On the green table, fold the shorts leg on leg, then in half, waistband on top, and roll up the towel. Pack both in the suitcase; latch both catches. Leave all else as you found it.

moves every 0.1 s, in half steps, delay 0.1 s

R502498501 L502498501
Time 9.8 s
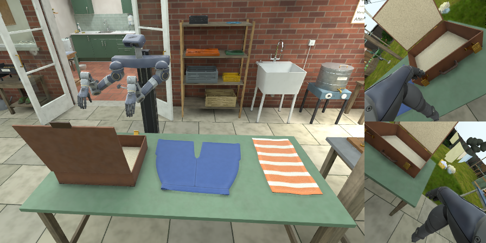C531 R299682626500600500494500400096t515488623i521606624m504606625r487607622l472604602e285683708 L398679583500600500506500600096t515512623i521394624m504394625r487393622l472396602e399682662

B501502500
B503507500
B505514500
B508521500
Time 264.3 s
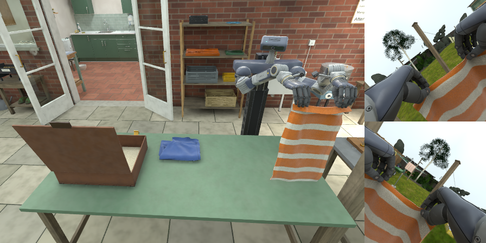C531 R642606459512581442510441420000t516544622i520558626m504554625r488551622l473553610e606624570 L681607456481581444521559578000t516455622i519441626m504442626r487449621l472447609e730625562

hold
Rt503524488 L501498504
hold
hold
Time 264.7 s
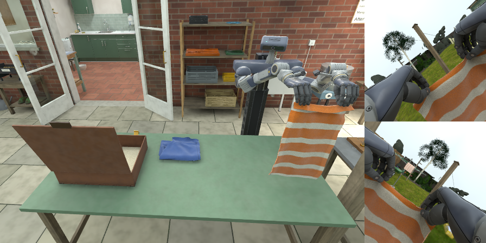C531 R641604458511580441510440420000t516544622i520558626m504554625r488551622l473553610e608622570 L681605455480580444521560578000t516455622i519441626m504442626r487449621l472447609e728622562

hold
hold
R501498506 L501498506
hold
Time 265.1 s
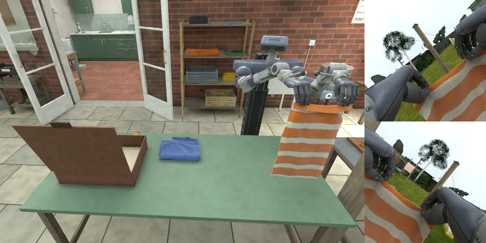C531 R641604458511580441510440420000t516544622i520558626m504554625r488551622l473553610e608622570 L681605455480580444521560577000t516455622i519441626m504442626r487449621l472447609e728622562

hold
hold
hold
hold
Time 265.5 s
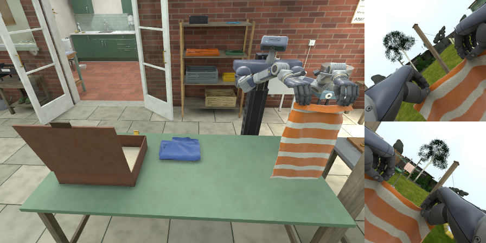C531 R642604458511580441510440420000t516544622i520558626m504554625r488551622l473553610e608622570 L681605455480580444521560577000t516455622i519441626m504442626r487449621l472447609e728622562

hold
hold
hold
hold
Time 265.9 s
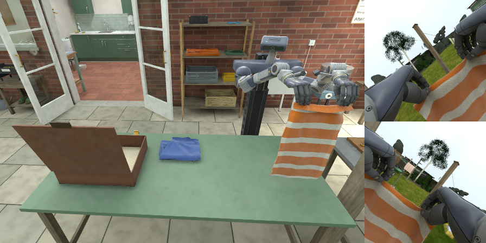C531 R642604458511580441510440420000t516544622i520558626m504554625r488551622l473553610e608622570 L681605455480580444521560577000t516455622i519441626m504442626r487449621l472447609e728622562

hold
hold
hold
hold
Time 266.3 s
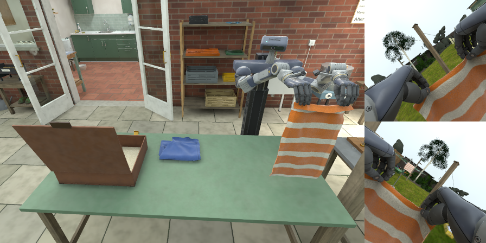C531 R642604458511580441510440420000t516544622i520558626m504554625r488551622l473553610e608622570 L681605455480580444521560577000t516455622i519441626m504442626r487449621l472447609e728622562

hold
hold
hold
hold
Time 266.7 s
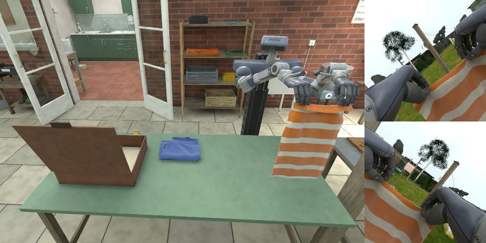C531 R642604458511580441510440420000t516544622i520558626m504554625r488551622l473553610e608622570 L681605455480580444521560577000t516455622i519441626m504442626r487449621l472447609e728622562

hold
hold
hold
hold
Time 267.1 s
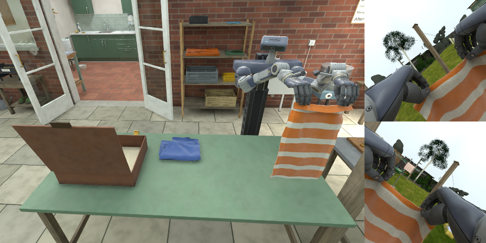C531 R642604458511580441510440420000t516544622i520558626m504554625r488551622l473553610e608622570 L681605455480580444521560577000t516455622i519441626m504442626r487449621l472447609e728622562

hold
hold
hold
hold
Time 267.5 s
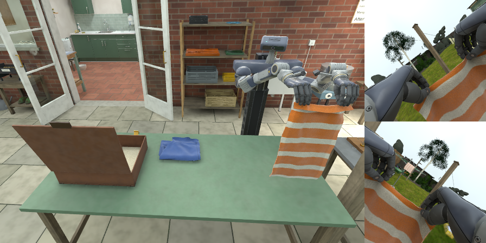C531 R642604458511580441510440420000t516544622i520558626m504554625r488551622l473553610e608622570 L681605455480580444521560577000t516455622i519441626m504442626r487449621l472447609e728622562

hold
hold
hold
R499500506
R501506512 L500506510
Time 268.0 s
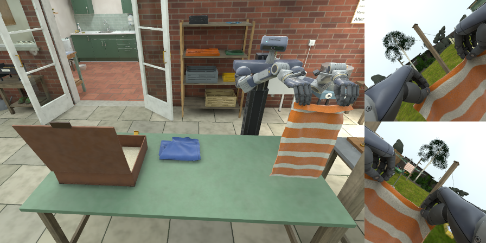C531 R642604458511580441510440420000t516544622i520558626m504554625r488551622l473553610e608622570 L681605455480580444521560577000t516455622i519441626m504442626r487449621l472447609e728622562

R500514518502500500500 L500514518502500500500
R499520523e473516500 L502522524504500499500
R502524524502500500500e470518503 L502522526e530520497
R501528529504500499500 L502526528504500499500
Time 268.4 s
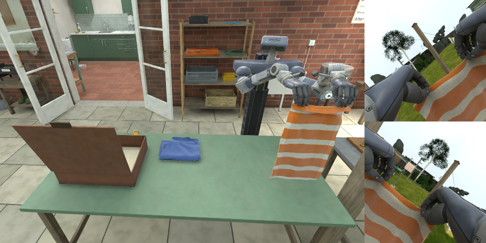C531 R642607460511581442510441420000t516544622i520558626m504554625r488551622l473553610e603625570 L681607458481581445521559578000t516455622i519441626m504442626r487449621l472447609e732626561

R501530533504500499500 L503528532
R502532536504500499500 L502534536504500501500
R503538538506500499500 L503538540504500501500
R502544545506500501500 L502544545506500499500
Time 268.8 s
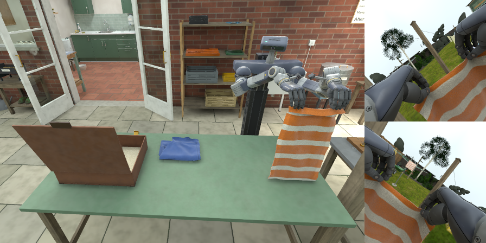C531 R642614467512582444510443418000t516544622i520558626m504554625r488551622l473553610e595630571 L682614464481582447521556580000t516455622i519441626m504442626r487449621l472447609e740632561

R502550551506498501500 L504550551506500499500
R503554557506498499500e459536516 L503554557506500499500e539540509
R504558561506500499500e457534520 L501558559506500501500e541538509
R504562563506500501500 L502562563508500500500
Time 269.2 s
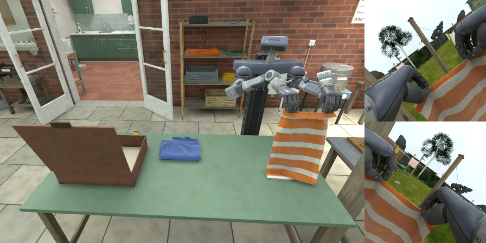C531 R642626478512584448510446416000t516544622i520558626m504554625r488551622l473553610e586638574 L682626475482584450521553582000t516455622i519441626m504442626r487449621l472447609e749641563

R502562563508500500500 L505564565508500498500
R502564563508500500500 L505564565508502498500
R505564565508500500500 L504562563508502500500
R504562563508500500500l500499500e474538522 L502562563508500500500e525542519
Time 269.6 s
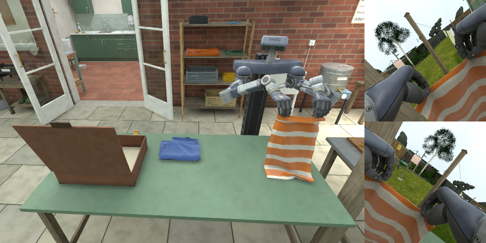C531 R643640492512587452509451414000t516544622i520558626m504554625r488551622l473553610e578648579 L683640489482587454521549584000t516456622i519441626m504442626r487449621l472447609e757651566

R504562561508500500500e477534524 L502562561508500498500e525536519
R503560559508500500500e479536523 L503560559508500498500e521536520
R503558559508500500500e483538524 L503558559508500498500e517540519
R503558557508500498500e485538524 L503558559508500500500e515538521
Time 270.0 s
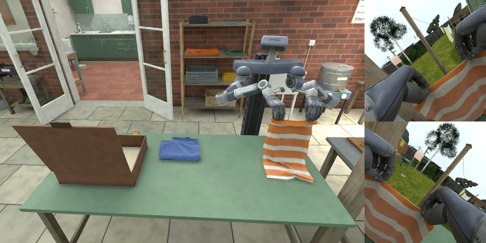C531 R644654505512589457509455411000t516544622i520558626m504554625r488551622l473552610e573656585 L684654502482589459521544587000t516456622i519441626m504442626r487449621l472447609e763660571

R503560557508498500500e486538526 L505558556508500500500e516538523
R503558559508498500500e488536527 L503558557508500498500e514538524
R503558559508500500500e490536527 L503558559508500498500e512538526
R503558557508500500500e490538529 L503560559508500498500e513540528
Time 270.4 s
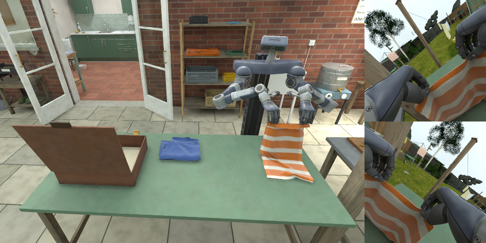C531 R644668518513591462509460409000t516544622i520558626m504554625r488551622l473552610e569665591 L684668515482592464522539589000t516456622i519441626m504442626r487449621l472447609e766669576

R503560559508500500500e493538530 L503560559508500500500e511540530
R503560559508500500500e493538532 L503560559508500500500e510540533
R503560557508500500500e494538534 L503560557508500498500e510540533
R503560557508500500500e495538538 L503560557508500498500e508538535
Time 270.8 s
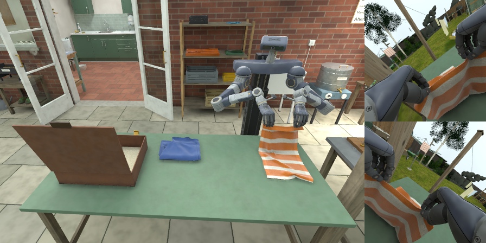C531 R645681531513593467509466407000t516544622i520558626m504554625r488551622l473552610e567674598 L685682528482594469521534592000t516456622i519441626m504442626r487449621l472447609e769678583

R502556555508500500500e496534538 L502554555508500500500
R502534534 L502532534
R501510512502500500500 L501510512
hold
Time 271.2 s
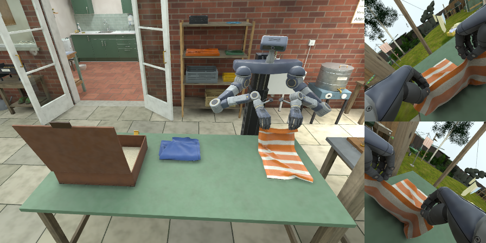C531 R646693541514595471509470405000t516544622i520558626m504554625r488551622l473552610e567681606 L686693539482595474521530593000t516456622i519441626m504442626r487449621l472447609e771686591

hold
hold
hold
R500498502 L500498500
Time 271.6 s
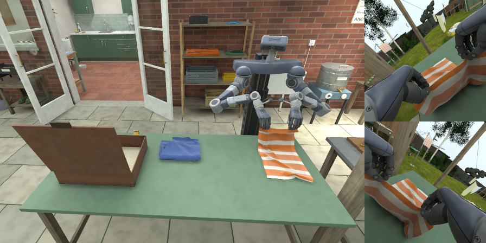C531 R646693541514595472509471405000t516544622i520558626m504554625r488551622l473552610e567681606 L686693539483595474522529593000t516456622i519441626m504442626r487449621l472447609e771686591

R500498500 L502500500
hold
hold
hold
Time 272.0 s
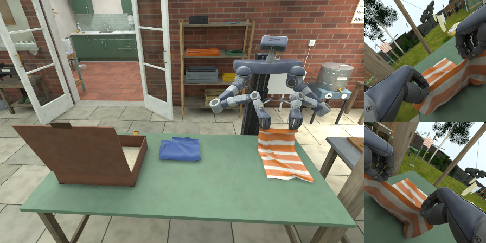C531 R646693541514595472509471405000t516544622i520558626m504554625r488551622l473552610e567681606 L686693539483595474522529593000t516456622i519441626m504442626r487449621l472447609e771686591

hold
hold
R500500498 L500498498 B499500500
R501500496 L499498494 B497500500
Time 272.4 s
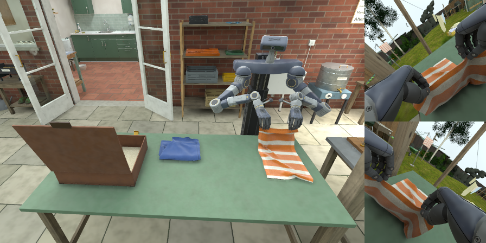C531 R645693541514595472509471405000t516544622i520558626m504554625r488551622l473552610e567681606 L686693539483595474522529593000t516456622i519441626m504442626r487449621l472447609e771686591

R501498494 L501498494 B495499500
R500498492 L500498492 B494499500
R499498488 L499498488 B492499500
R500498484 L500500484 B491500500
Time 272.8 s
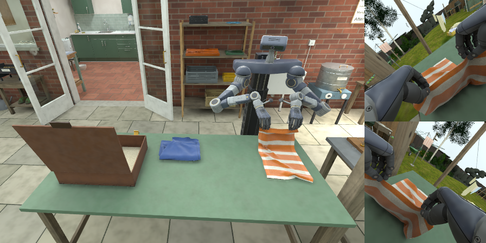C531 R645693541514595472509471405000t516544622i520558626m504554625r488551622l473552610e567681607 L686693538483595474522529593000t516456622i519441626m504442626r487449621l472447609e770685592

R502498481 L502500481 B490500500
R503498479 L501498479500500500500 B489499500
R501500477 L501498477 B487499500
R498498476 L498498476 B486499500
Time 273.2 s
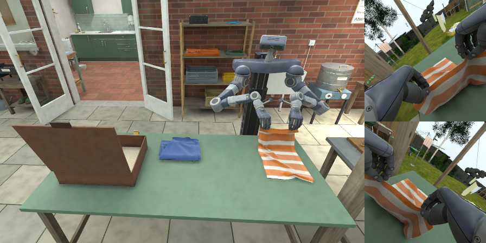C531 R646693541514595472509471405000t516544622i520558626m504554625r488551622l473552610e568680609 L686693538483595474522529593000t516456622i519441626m504442626r487449621l472447609e770685595

R500498475e503488485 L500498475 B486499500
R500498473 L500498473 B485499501
R499500471 L501500471 B485499501
R501498471 L501498471e499486488 B484499500
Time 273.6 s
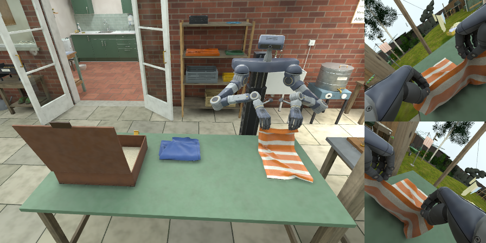C531 R645693541514595472509471405000t516544622i520558626m504554625r488551622l473552610e568678613 L686693539483595474522529593000t516456622i519441626m504442626r487449621l472447609e769683600

R501498471 L501498471 B484499500
R499498471 L499498471 B484499500
R499498471 L499498471 B484499500
R499498469 L501500471 B484499500
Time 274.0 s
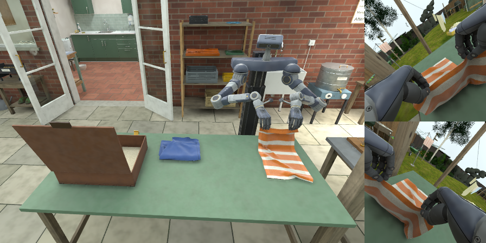C531 R646693541514595472509471405000t516544622i520558626m504554625r488551622l473552610e570677617 L686693539483595474522529593000t516456622i519441626m504442626r487449621l472447609e768681605

R501498471 L501498471 B485499500
R500500475 L500498473 B486499500
R500500475e505488486 L500500475 B486499500
R501498477 L501500477 B487499501
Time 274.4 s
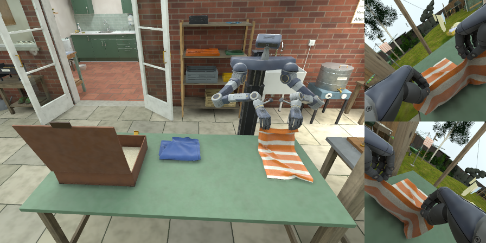C531 R646693541514595472509471405000t516544622i520558626m504554625r488551622l473552610e572676621 L686693539483595474522529593000t516456622i519441626m504442626r487449621l472447609e767680609

R499498480 L499498480 B488499501
R500498482 L500498482 B489499500
R500498484 L500498484e498488490 B491499500
R501498485 L501498485 B492500500
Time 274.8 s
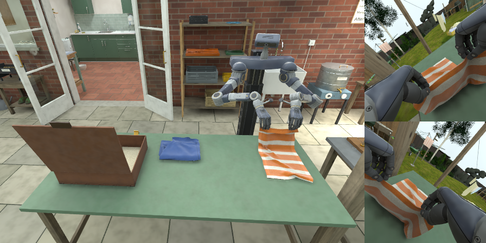C531 R646693541514595472509471405000t516544622i520558626m504554625r488551622l473552610e573674624 L686693539483595474522529593000t516456622i519441626m504442626r487449621l472447609e766679613

R501500487 L501500487 B493500500
R500500492 L502498491 B495500500
R501498498 B497499500
R500498498 L500500498
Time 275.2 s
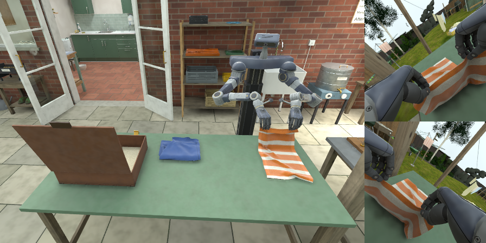C531 R646693541514595472509471405000t516544622i520558626m504554625r488551622l473552610e574674625 L686693539483595474521529593000t516456622i519441626m504442626r487449621l472447609e765677615

hold
hold
hold
hold
